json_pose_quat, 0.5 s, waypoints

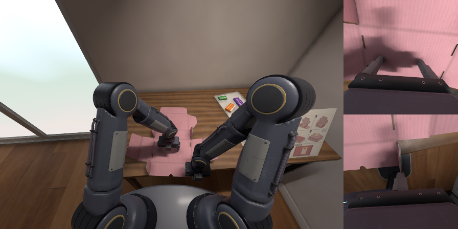R 224 -118 48, -12 0 -99, -4 -100 0, 0. L 393 17 16, 0 2 -100, -4 -100 -2, 99. Base. Head 0 49. Camera 50 0 742, 65 0 -76, 0 -100 0
{"right": {"position": [0.224, -0.118, 0.048], "rotation": [0.000, -0.998, 0.022, 0.059], "gripper": 0.000}, "left": {"position": [0.393, 0.017, 0.016], "rotation": [0.008, -1.000, 0.021, -0.001], "gripper": 0.099}, "base": [0.000, 0.000, 0.000], "head": [-0.002, 0.856]}

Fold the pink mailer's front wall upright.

{"right": {"position": [0.238, -0.118, 0.062], "rotation": [0.000, -0.999, 0.022, 0.025]}, "left": {"position": [0.393, 0.017, 0.006], "rotation": [0.009, -1.000, 0.023, -0.001], "gripper": 0.100}, "head": [0.000, 0.856]}
